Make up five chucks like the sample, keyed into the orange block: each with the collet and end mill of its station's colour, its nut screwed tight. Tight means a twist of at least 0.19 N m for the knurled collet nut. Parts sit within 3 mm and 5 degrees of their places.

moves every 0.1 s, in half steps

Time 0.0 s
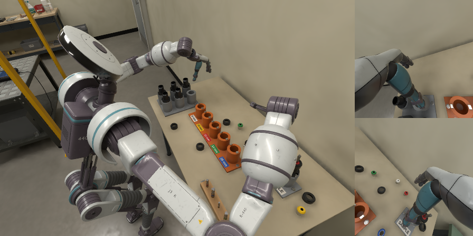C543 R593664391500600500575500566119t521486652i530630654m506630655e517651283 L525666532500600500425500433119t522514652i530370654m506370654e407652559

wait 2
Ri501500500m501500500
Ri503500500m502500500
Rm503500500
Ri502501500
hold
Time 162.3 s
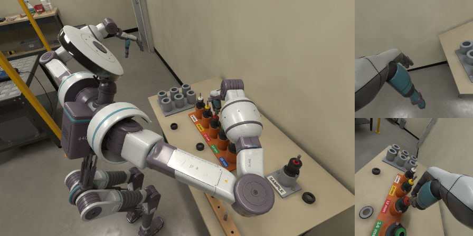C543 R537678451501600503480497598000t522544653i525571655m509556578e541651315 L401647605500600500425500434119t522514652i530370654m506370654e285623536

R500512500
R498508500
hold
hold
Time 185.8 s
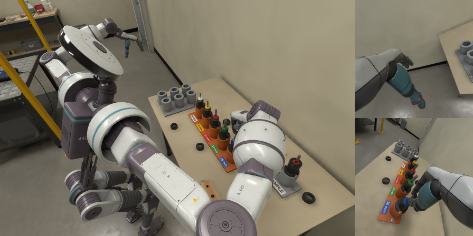C543 R554676405499600503480497598005t521540653i524574655m509556579e513616279 L401647605500600500425500434119t522514652i530370654m506370654e285623536

R500460500t501499500
R500454500t500495499i499505499m500500501
R500458500t500491500i499509499m500501504
R500476500t500490500i499511499m500499508e502510500
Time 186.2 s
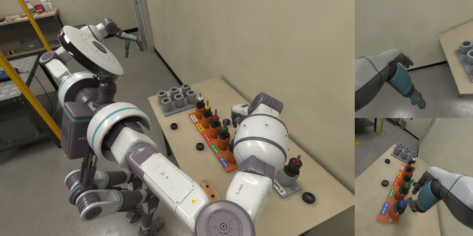C543 R554667405500600503480497598015t522533653i523581655m509556582e513616279 L401647605500600500425500434119t522514652i530370654m506370654e285623536

R500492500t500490500i499511500m500499505
R500500500t500495500m500499508
hold
Rm500500505
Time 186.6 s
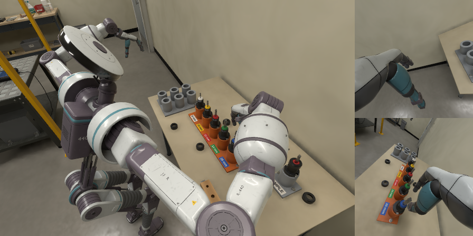C543 R554667405499600503480497598025t521527653i522589655m509555591e513617279 L401647605500600500425500434119t522514652i530370654m506370654e285623536

Rt500496501i500506501m499500506
Rt500484502i502517502m498504526
Rt500470501i505527501m498530552
Rt500467498i507528499m500558553
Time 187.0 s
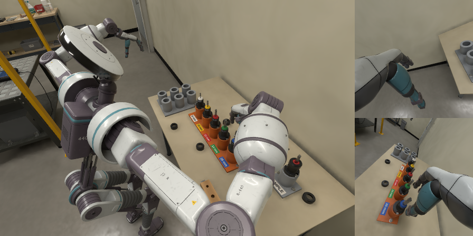C543 R554667405499600503480497598067t521504655i526613657m507570634e513617279 L401647605500600500425500434119t522514652i530370654m506370654e285623536

Rt500476496i508521497m502568533
Ri507512497m502540511
Rt500495499m501522501
hold
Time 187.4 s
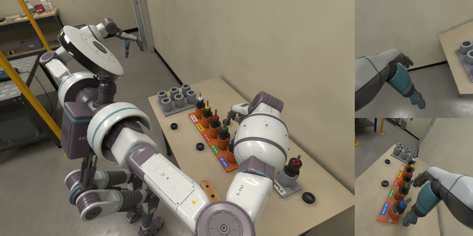C543 R554667405499600503480497598119t521486652i534629653m509627655e513617279 L401647605500600500425500434119t522514652i530370654m506370654e285623536

Ri500501500m500506499
hold
R509508507500490500500t500508502i500492502m500497500
R524524520498472500500t500511501i500488501m500493500
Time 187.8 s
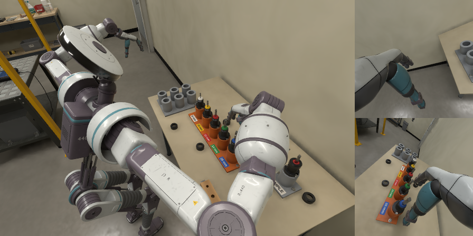C543 R555667405500600503475497597116t521490653i534625655m509628654e514619279 L401647605500600500425500434119t522514652i530370654m506370654e285623536

R540542532498458500500t500513501i500487501m500490500
R551552538498450500500t500511500i500490500m500489500e579630586
R552554542498446500500t500510500i500491500m500489500e575612599
R552554546498440498500t500511500i500490500m500489500e574598615
